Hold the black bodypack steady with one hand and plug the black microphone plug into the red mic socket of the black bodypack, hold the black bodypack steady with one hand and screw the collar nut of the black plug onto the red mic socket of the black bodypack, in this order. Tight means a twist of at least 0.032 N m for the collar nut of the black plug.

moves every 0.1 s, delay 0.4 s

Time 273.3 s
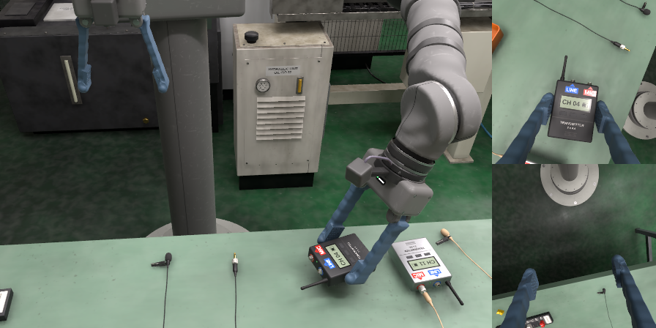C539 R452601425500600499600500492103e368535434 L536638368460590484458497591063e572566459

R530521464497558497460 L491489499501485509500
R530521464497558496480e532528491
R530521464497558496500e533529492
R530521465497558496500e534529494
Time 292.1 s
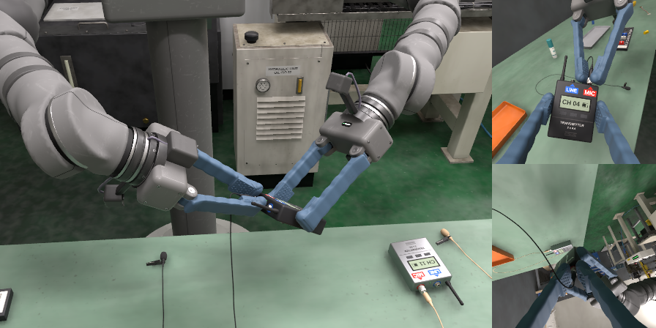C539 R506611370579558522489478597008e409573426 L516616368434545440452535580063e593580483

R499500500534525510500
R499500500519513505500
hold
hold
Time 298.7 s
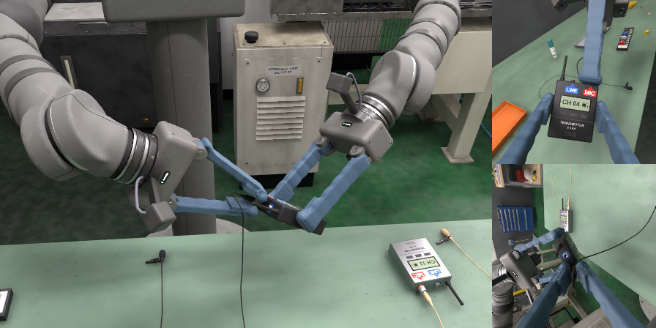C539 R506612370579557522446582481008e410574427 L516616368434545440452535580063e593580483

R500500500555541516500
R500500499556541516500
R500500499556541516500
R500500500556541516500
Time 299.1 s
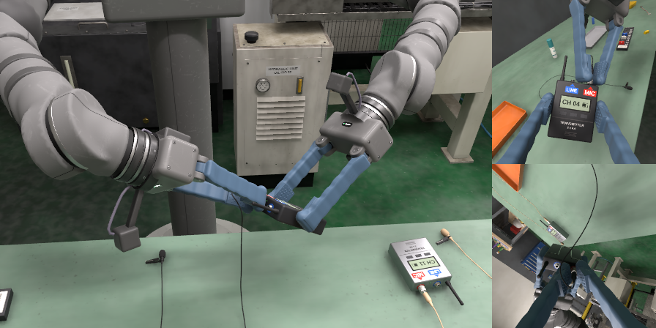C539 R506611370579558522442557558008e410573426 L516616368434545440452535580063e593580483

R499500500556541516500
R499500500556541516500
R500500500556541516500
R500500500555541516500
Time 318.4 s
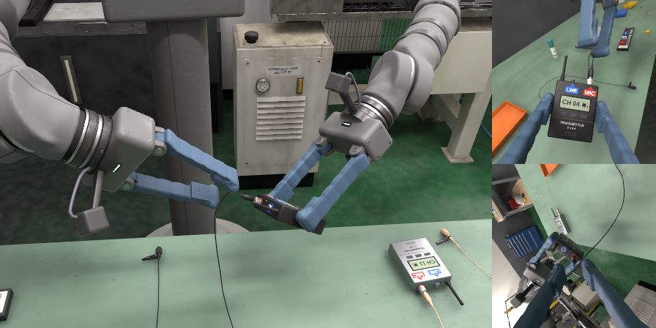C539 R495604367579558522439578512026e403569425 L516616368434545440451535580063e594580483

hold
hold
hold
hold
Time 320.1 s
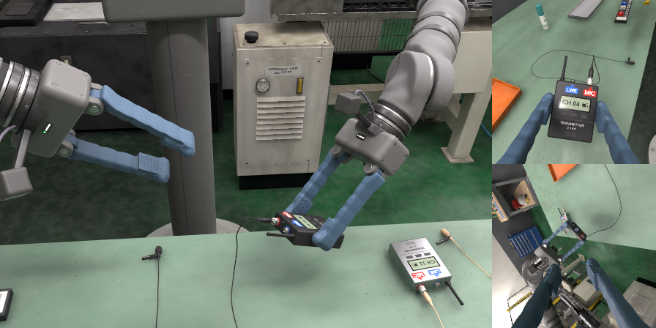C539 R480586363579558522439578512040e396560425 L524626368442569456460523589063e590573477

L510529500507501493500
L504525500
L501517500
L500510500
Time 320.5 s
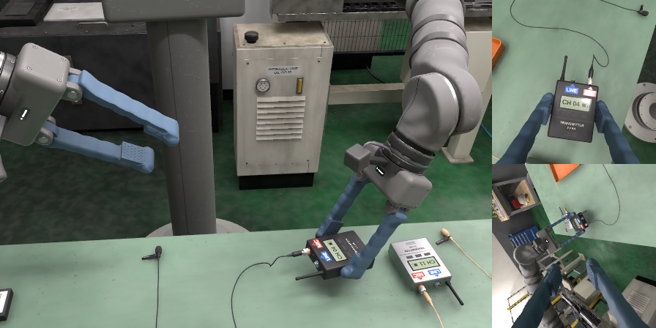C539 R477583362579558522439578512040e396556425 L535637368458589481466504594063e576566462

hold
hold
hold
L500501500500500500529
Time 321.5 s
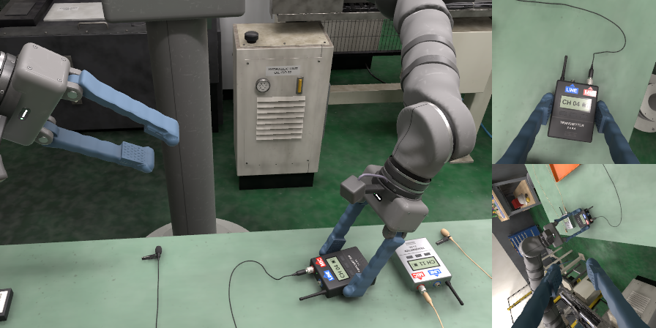C539 R477583362579558522439578512040e396556425 L538647368463592487467500594064e569569458

L501489501
L503478501
L505468502
L506462502
L508457503
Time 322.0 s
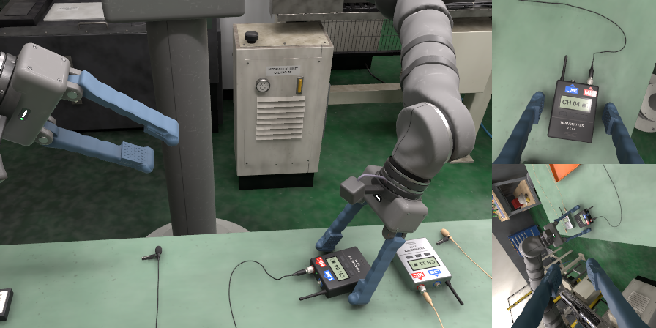C539 R477583362579558522439578512040e396556425 L538647368463592487467500595092e569569458

L508453503
L509453503
L508456503
L507465502
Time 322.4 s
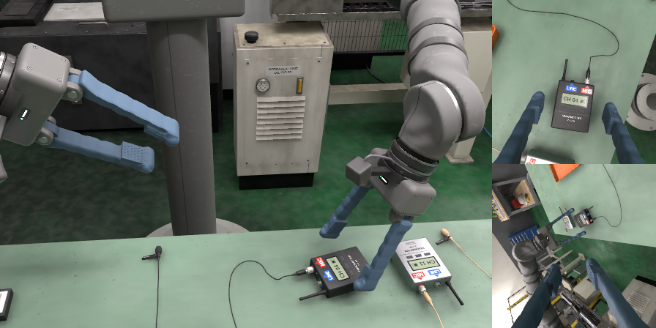C539 R477583362579558522439578512040e396556425 L539638368463592487467500594092e572564459

L505474502
L503486501
hold
L500498500
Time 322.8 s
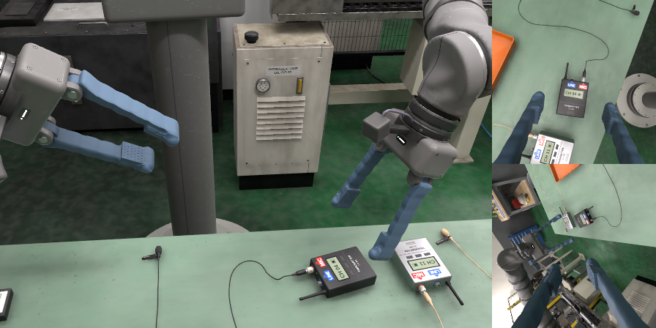C539 R477583362579558522439578512040e396556425 L542623369463592487467501594092e575556461

hold
hold
L500500500
hold
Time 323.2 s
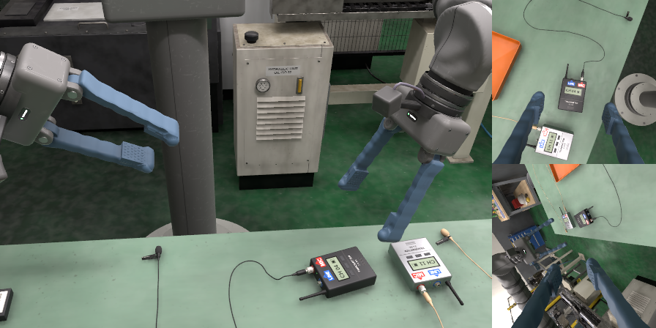C539 R477583362579558522439578512040e396556425 L543616370463592487467500594092e576553461

hold
hold
hold
hold
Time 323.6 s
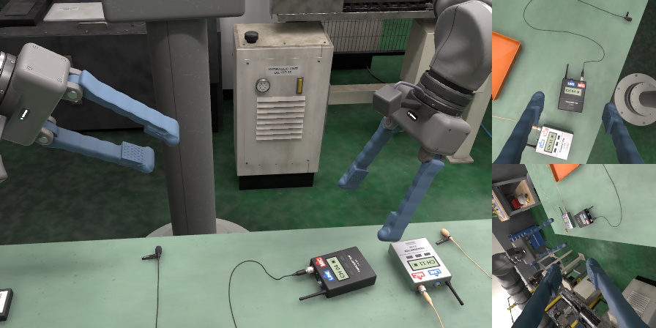C539 R477583362579558522439578512040e396556425 L543616370463592487467500594092e576552461

hold
hold
hold
hold
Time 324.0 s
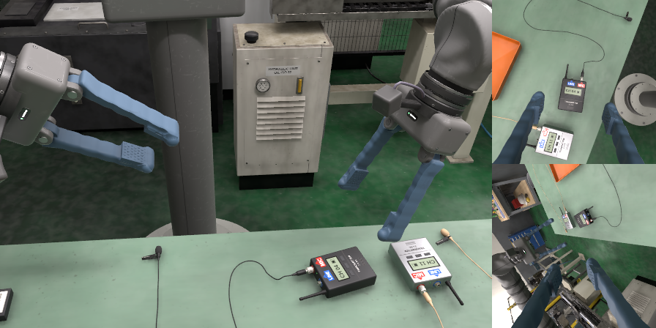C539 R477583362579558522439578512040e396556425 L543616370463592487467500595092e576552461

hold
hold
hold
hold
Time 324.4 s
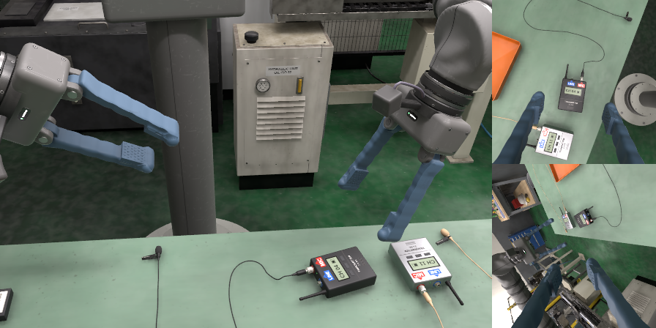C539 R477583362579558522439578512040e396556425 L543616370463592487467500595092e576552461

done
